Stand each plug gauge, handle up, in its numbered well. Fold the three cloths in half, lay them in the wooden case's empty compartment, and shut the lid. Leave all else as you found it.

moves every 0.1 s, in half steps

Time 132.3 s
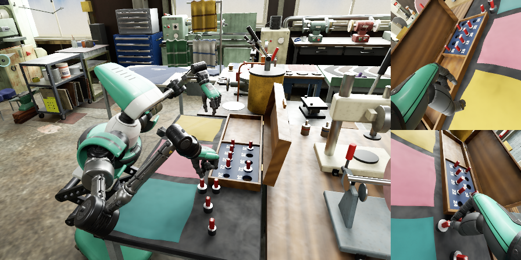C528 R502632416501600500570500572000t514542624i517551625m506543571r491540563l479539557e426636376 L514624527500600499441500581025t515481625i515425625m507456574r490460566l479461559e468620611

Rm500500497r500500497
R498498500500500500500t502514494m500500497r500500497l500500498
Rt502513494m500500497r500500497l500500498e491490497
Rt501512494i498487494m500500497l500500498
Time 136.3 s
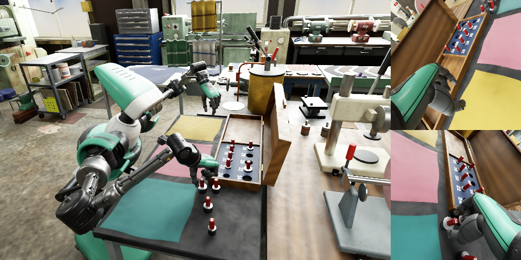C528 R502640416501600500570500572020t515522624i515572626m506544574r490540566l478539559e416629374 L513623527500600499441501581025t515481625i515425625m507456574r490460566l479461559e468620611

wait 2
Rt500505500i499495500
Ri500495499
Rt500502500i500498500
Rt500502500i500496500
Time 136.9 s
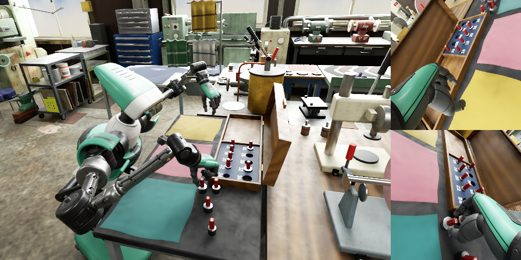C528 R502640416501600500570500572014t515526624i515568625m506544574r490540566l478539559e416629374 L513623527500600499441501581025t515481625i515425625m507456574r490460566l479461559e468620611

Rt501508498i501491498m500500498r500500498l501500498
Rt500502500i500497500m499500500r499500500l501500500
Rt500506499i500495499m500500499r500500499l500500499
Rt499500501i499499501m500500501r500500501l500500501
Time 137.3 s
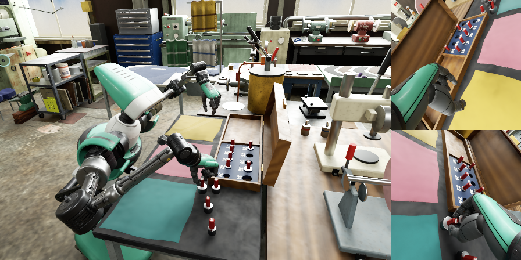C528 R502640416501600500570500572008t515530624i516563625m506544573r490540565l479539559e416629374 L513623527500600499441501581025t515481625i515425625m507456574r490460566l479461559e468620611

Rt500502501i500497501m500500501
Rt500502501i500498501
Rt500504500i501495500
Rt500505500i501494500
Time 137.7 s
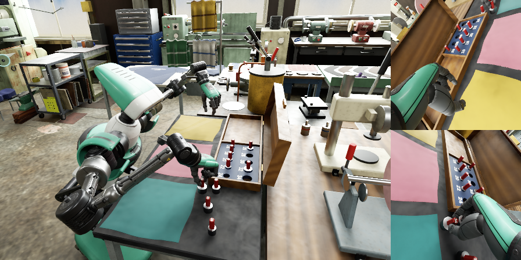C528 R502640416501600500570500572004t515532625i516560626m506544574r490540566l479539559e416629374 L513623527500600499441501581025t515481625i515425625m507456574r490460566l479461559e468620611

Rt500502499i500496499
R498500500t500508497i501490496m500500499r500500499l500500499
Rt501515495i502485494m500500497r500500497l501500497
Rt502518494i503483493
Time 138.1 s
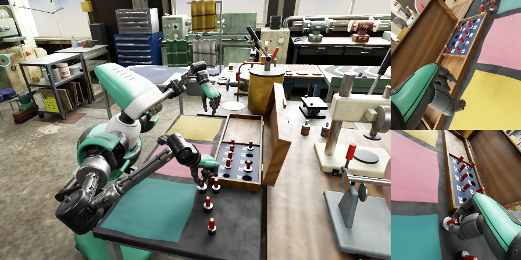C528 R502640416501600500570500572002t515534624i516558626m506544573r490540565l479539558e416629374 L513623527500600499441501581025t515481625i515425625m507456574r490460566l479461559e468620611

Rm500500497r500500497
Rm500500497r500500497l501500498
Rm500500497l500500498
Rm500500497r500500497l500500498
Rm500500497r500500497l500500498
R500496500
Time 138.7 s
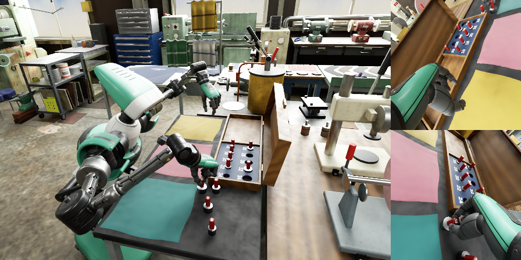C528 R502640416501600500570500572002t515534624i516557625m506544568r490540560l479539554e416629374 L513623527500600499441501581025t515481625i515425625m507456574r490460566l479461559e468620611

R500490500m500500497r500501498l500501498
R500482500
R498476500m500500497r499501498e508486501
R498468500
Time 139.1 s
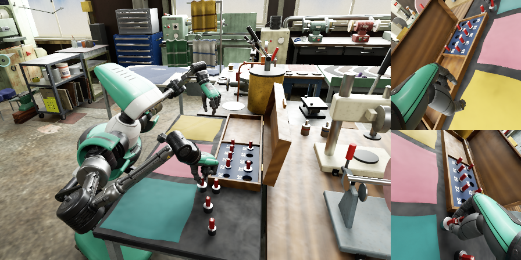C528 R502637416500600500570500572002t515534624i516557625m506544565r490541557l479540552e417628374 L513623527500600499441501581025t515481625i515425625m507456574r490460566l479461559e468620611

R500460500t503518494m500501498r500501499l500501499
R500456500
R500452502
R505450503498504502500r499502499l500501499
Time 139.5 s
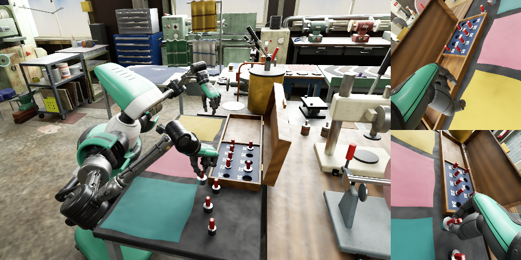C528 R502629416501600500570500572002t515534624i516557625m506545563r490541557l478541551e420625375 L513623527500600499441500581025t515481625i515425625m507456574r490460566l479461559e468620611

R513452504498508502500
R521462505500516500500
R532474507500524500500
R540486510500530498500
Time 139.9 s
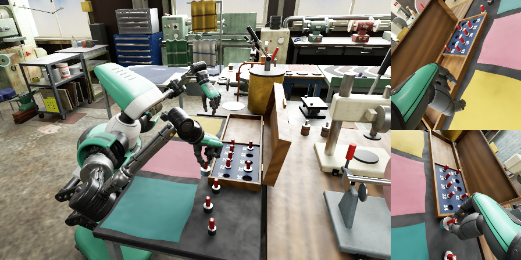C528 R506620417499600500577501563002t515534624i516557625m506545563r490543556l478542551e426621378 L513623527500600499441500581025t515481625i515425625m507456574r490460566l479461559e468620611

R546494511500532498500e518482511
R546498511500534500500
R548498510500536500500
R548500510498536500500
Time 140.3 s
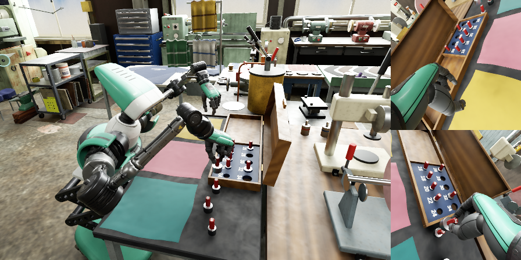C528 R516620419499600500591501542002t515534624i516557625m506545563r490543556l478542551e432617381 L513623527500600499441500581025t515481625i515425625m507456574r490460566l479461559e468620611

R546498511498536498500
R546498511500536498500
R549498512500536498500
R548498510500536500500
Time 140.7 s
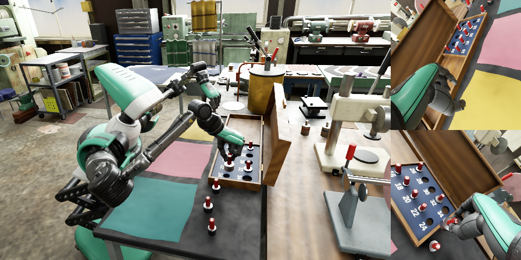C528 R527620421499600500599501516002t515534624i516557625m506545563r490543556l478542551e439614385 L513623527500600499441501581025t515481625i515425625m507456574r490460566l479461559e468620611

R546500511500536500500
R546500511498536498500
R546500511498536498500e532476533
R542506509500530500500
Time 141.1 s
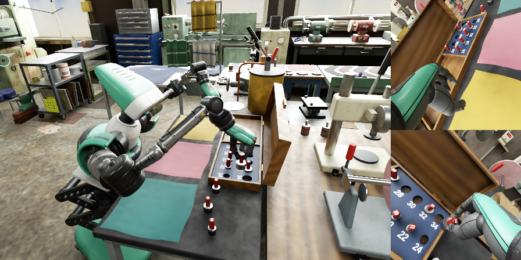C528 R537620423499600499599501490002t515534624i516557625m506545563r490543556l478542551e446610391 L513623527500600499441500581025t515481625i515425625m507456574r490460566l479461559e468620611

R532512509500524500500
R521522505500518500500
R513526504500510498500
R506530501
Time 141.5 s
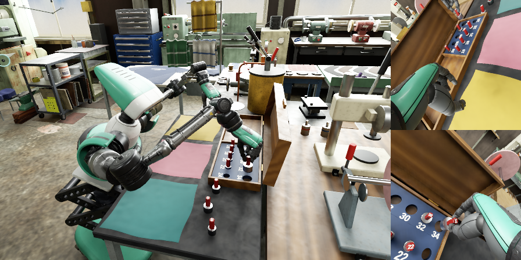C528 R543624424499600500597501476002t515534624i516557625m506545563r490543556l478542551e450610395 L513623527500600499441500581025t515481625i515425625m507456574r490460566l479461559e468620611

R500530500
R498528498
R498524500500500500500
R498518500
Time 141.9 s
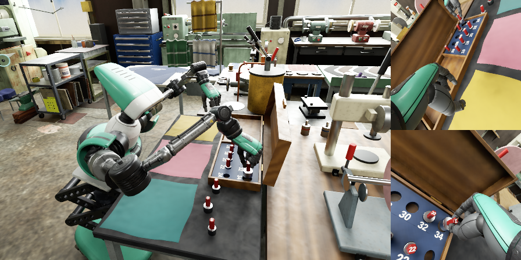C528 R543631424499600500597501476002t515534624i516557625m506545563r490543556l478542551e449613393 L513623527500600499441501581025t515481625i515425625m507456574r490460566l479461559e468620611

R498512500
R498506500
hold
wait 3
R498500498
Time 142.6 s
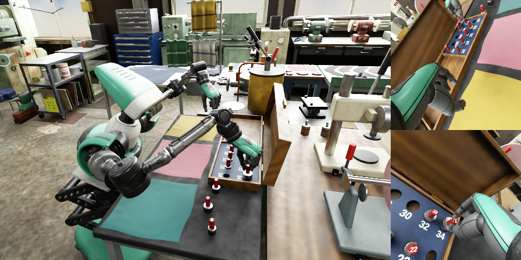C528 R543633424499600500597501476002t515534624i516557625m506545563r490543556l478542551e449614392 L513623527500600499441501581025t515481625i515425625m507456574r490460566l479461559e468620611

hold
R498500498
R498500500
R500502500
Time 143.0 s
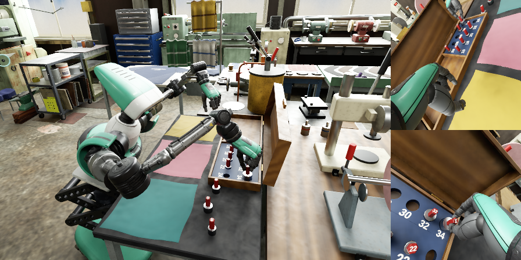C528 R543634424499600500597501476002t515534624i516557625m506545563r490543556l478542551e449614392 L513623527500600499441501581025t515481625i515425625m507456574r490460566l479461559e468620611

R500504500
hold
R498504500
R498506500
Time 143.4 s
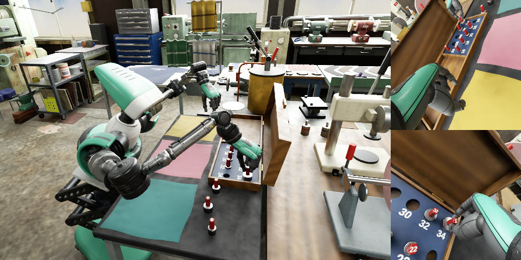C528 R543635424499600500597501476002t515534624i516557625m506545563r490543556l478542551e449615391 L513623527500600499441501581025t515481625i515425625m507456574r490460566l479461559e468620611

R498506500
R500506500
R500506500
R498506500
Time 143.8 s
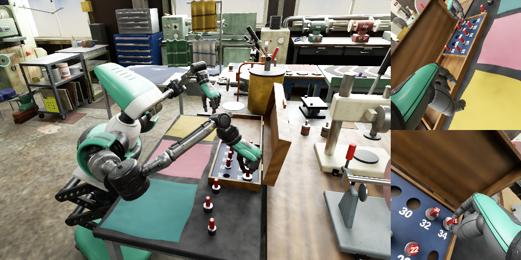C528 R543637424499600500597501476002t515534624i516557625m506545563r490543556l478542551e449615391 L513623527500600499441501581025t515481625i515425625m507456574r490460566l479461559e468620611

R498504500
R498502500
hold
R500502500
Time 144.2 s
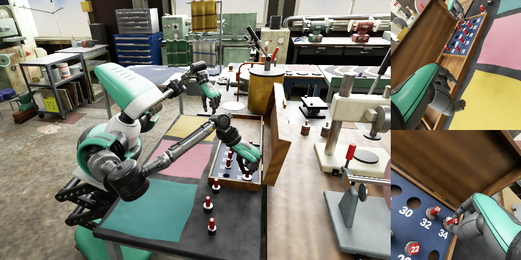C528 R543637424499600500597501476002t515534624i516557625m506545563r490543556l478542551e448616391 L513623527500600499441501581025t515481625i515425625m507456574r490460566l479461559e468620611

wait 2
R500504500t502513496i502488496
Rt501505499i501496499
Rt500499500i500501500
Rt500499500i500501500
Rt500498500i500502500
Rt500498500i499502500
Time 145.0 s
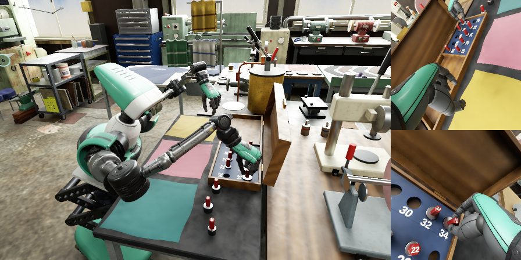C528 R543638424499600500597501476006t515532625i516559626m506545563r490543556l478542551e448616391 L513623527500600499441500581025t515481625i515425625m507456574r490460566l479461559e468620611

Rt500495500i499506500m500500502r500499501l500499501
Rt500495500i499506500m500501504r500499502l501497503
Rt500497500m500499505r500498506l500499504
Rm500498508r500499504l501498504
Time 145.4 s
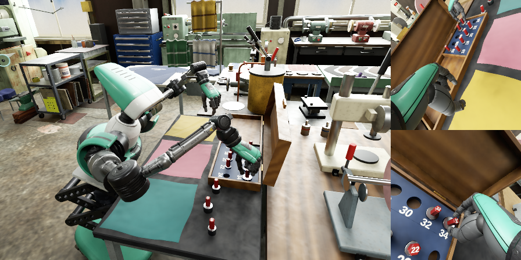C528 R543638424499600500597501476013t515527625i515565626m506545566r490542558l478540553e448616391 L513623527500600499441501581025t515481625i515425625m507456574r490460566l479461559e468620611

Rm500498505r500499507l501499505
Rm500499505
R498496500t500499500i500501500m500500502l501500503
R498490500t500495500i500505500m500500502r500500502e498492500
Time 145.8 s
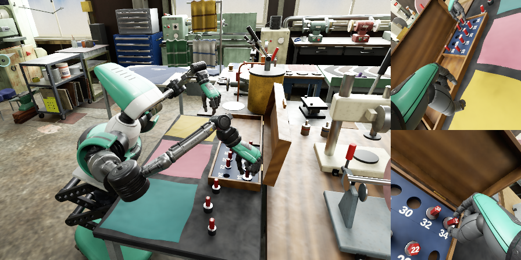C528 R543638424499600500597501476013t515527625i515566626m506543573r490540565l479539558e448616391 L513623527500600499441501581025t515481625i515425625m507456574r490460566l479461559e468620611

R500480500l500500501e497486505
R498468500m500500501l500500501
R496460499t500499500
R483460495500496498500
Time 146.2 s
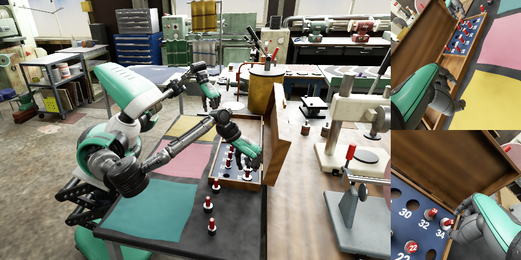C528 R542633424499600500597501476020t515522625i515571626m506543574r490540566l479539559e448613392 L513623527500600499441501581025t515481625i515425625m507456574r490460566l479461559e468620611

R466466489500492498500
R446480481502486500500
R431492477502482500500
R425500476500480500500
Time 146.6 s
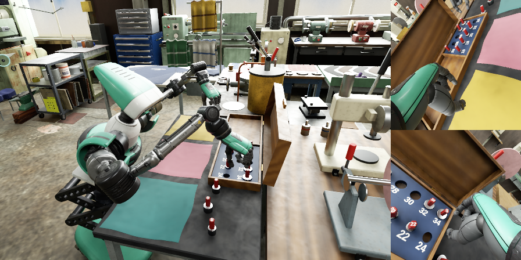C528 R532627420500600500599500485020t515522625i515571626m506543574r490540566l479539560e440614386 L513623527500600499441501581025t515481625i515425625m507456574r490460566l479461559e468620611

R427502476500480500500
R431506477500480500500
R436514480500482502500e439522472
R453526487500488502500e448518478
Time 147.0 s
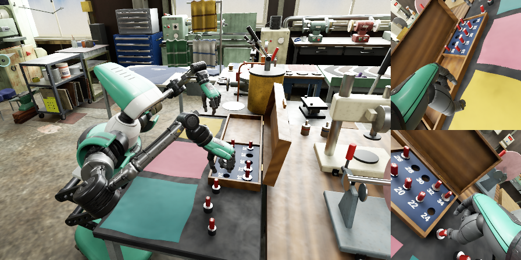C528 R517629416501600500600499499020t515522625i515571626m506543574r490540566l479539560e427619378 L513623527500600499441501581025t515481625i515425625m507456574r490460566l479461559e468620611

R474536492500494502500
R489540496
R496540499
R500530500
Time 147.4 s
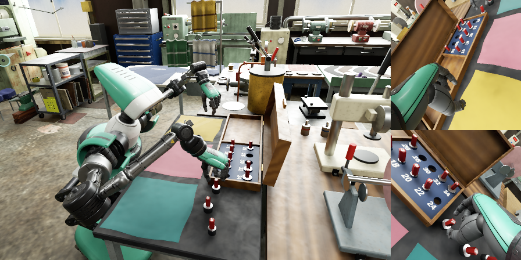C528 R514637415500600500600500502020t515522625i515571626m506543574r490540566l479539560e422623376 L513623527500600499441501581025t515481625i515425625m507456574r490460566l479461559e468620611

R500520500
hold
R500502500
hold
hold
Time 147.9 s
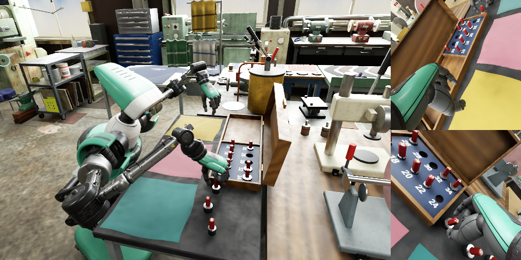C528 R514640415500600500600500502020t515522625i515571626m506543574r490540566l479539560e421624376 L513623527500600499441501581025t515481625i515425625m507456574r490460566l479461559e468620611

R500496500t500504500i500496500
R502494500t500504499i500495499
Rt501510498i501490498m500500498r500500498l500501499
Rt500504500i500495500m500501500r500499500l501500500
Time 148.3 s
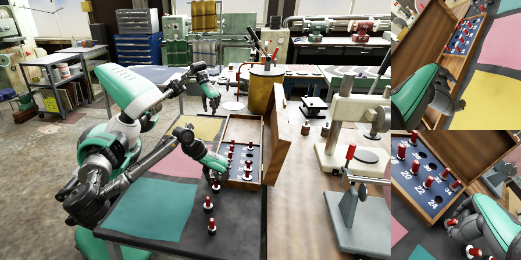C528 R514640415500600500600500502009t515529623i516564625m507543573r490540565l478539559e421624376 L513623527500600499441501581025t515481625i515425625m507456574r490460566l479461559e468620611

Rm500500501
Rt500501501i500498501r500500501l500500501
Rt500503500i500495500
Rt500504500i501494500
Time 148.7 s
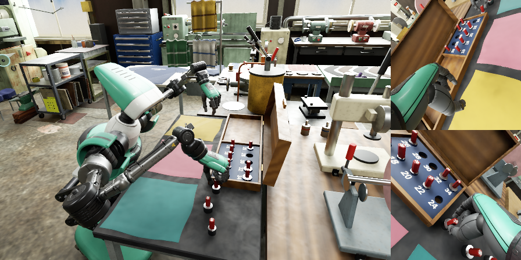C528 R514640415500600500600500502006t515531624i516560626m507543574r490540566l478539560e421624376 L513623527500600499441501581025t515481625i515425625m507456574r490460566l479461559e468620611

Rt500505500i501494500
Rt500502500i501494500
Rt500504499i500495498
Rt501510497i501490496m500500498r500500498l501500498
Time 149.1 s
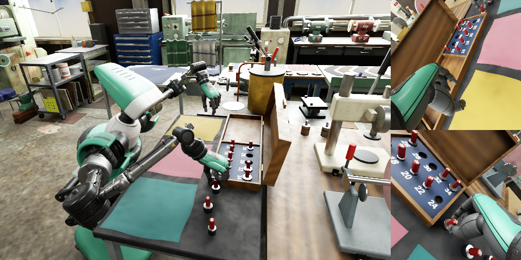C528 R514640414500600500600500502003t515532625i516557626m507543574r490540566l478539560e421624376 L513623527500600499441501581025t515481625i515425625m507456574r490460566l479461559e468620611

Rt502517494i503485493m500500497r500500497
Rt502518494i503484494m500500497l501500497
Rt502518494i503483493m500500497r500500497
Rm500500497r500500497l501500497
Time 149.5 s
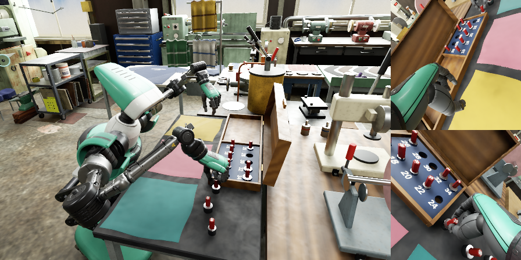C528 R514640415500600500600500502001t515533624i517557625m507543571r490540563l479539557e421624376 L513623527500600499441501581025t515481625i515425625m507456574r490460566l479461559e468620611

Rm500500497r500500497
Rm500500497r500500497l500500498
Rm500500497r500501497l500500498
R500492500
R500484500m500500497r500501497l500501498
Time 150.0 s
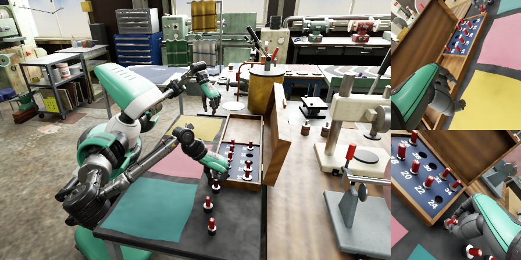C528 R514639414500600500600500502002t515533624i517557625m507543567r490541559l479539554e422624376 L513623527500600499441501581025t515481625i515425625m507456574r490460566l479461559e468620611

R498472500
R498462500
R500450500m500501498r500501499l500501499
R500444502
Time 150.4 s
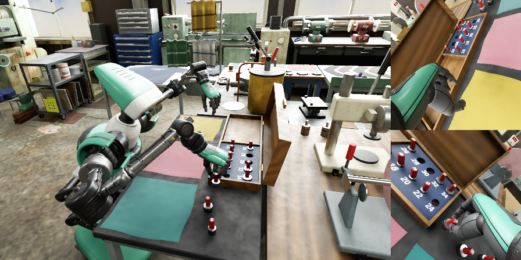C528 R514632414500600500600500502002t515533624i517557625m507544564r490541557l478541552e424621377 L513623527500600499441501581025t515481625i515425625m507456574r490460566l479461559e468620611

R505442507
R513444518m500501499r499501499l500501499e527466518
R526456532
R536472547500502498500
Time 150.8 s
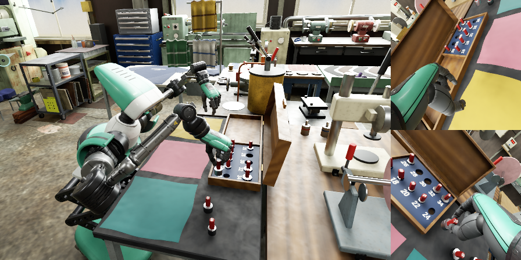C528 R517621418500600500600500502002t515533624i517557625m507545563r490542556l478542551e430615380 L513623527500600499441500581025t515481625i515425625m507456574r490460566l479461559e468620611

R546488559500504498500
R551496565500504498500
R554498568500504500500
R554500568500504498500
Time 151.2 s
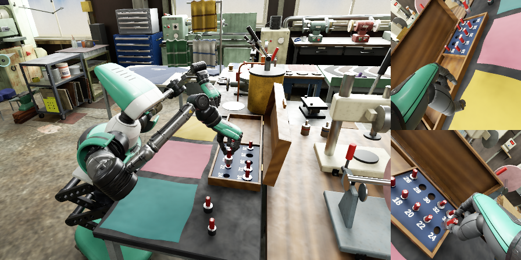C528 R528619431500600500600500499003t515533624i517557625m507545563r489542556l478542551e442611388 L513623527500600499441500581025t515481625i515425625m507456574r490460566l479461559e468620611

R554500568502504498500e551476548
R554498566502504498500
R554496566500504498500
R554500566500504498500
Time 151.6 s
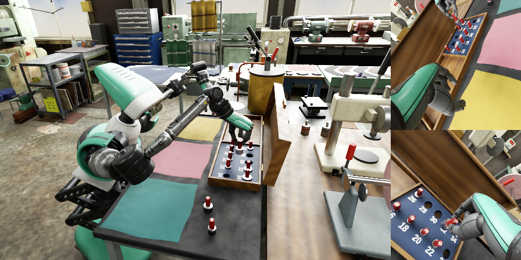C528 R540619445501600500600499496003t515533624i517557625m507545563r489542556l478542551e453606400 L513623527500600499441501581025t515481625i515425625m507456574r490460566l479461559e468620611

R552502566500504498500
R549504561500504498500
R538514548
R526524532
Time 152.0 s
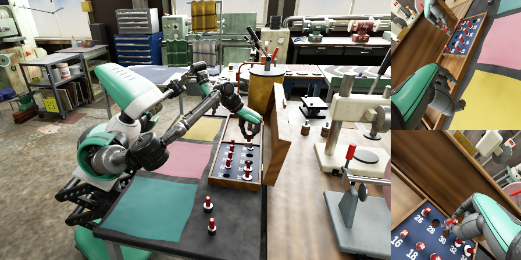C528 R550621458501600500600499493003t515533624i517557625m507545563r489542556l478542551e462605412 L513623527500600499441501581025t515481625i515425625m507456574r490460566l479461559e468620611

R513532516e505504505
R505536505502502498500e501510492
R498534502e502516488
R498532500500500500500e500516488
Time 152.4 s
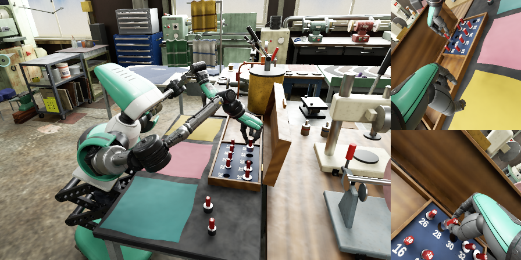C528 R552628460502600500600498493003t515533624i517557625m507545563r489542556l478542551e463608412 L513623527500600499441501581025t515481625i515425625m507456574r490460566l479461559e468620611

R498518500t503517494r500501500e497502492
R498514500e499502496
Re500502498
hold
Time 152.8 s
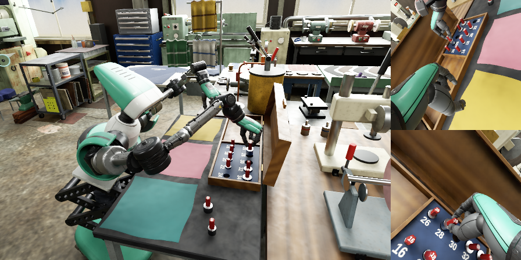C528 R552632461502600500600498493002t516533624i516557625m507545563r490543556l478542551e463609411 L513623527500600499441501581025t515481625i515425625m507456574r490460566l479461559e467620611

hold
hold
hold
R500498498
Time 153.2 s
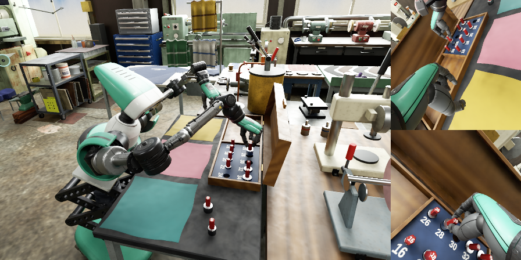C528 R552632461502600500600498493002t516534624i516557625m507545563r490543556l478542551e463609411 L513623527500600499441501581025t515481625i515425625m507456574r490460566l479461559e468620611

R501502496498500500500
R501506496
R500506498
R500504500
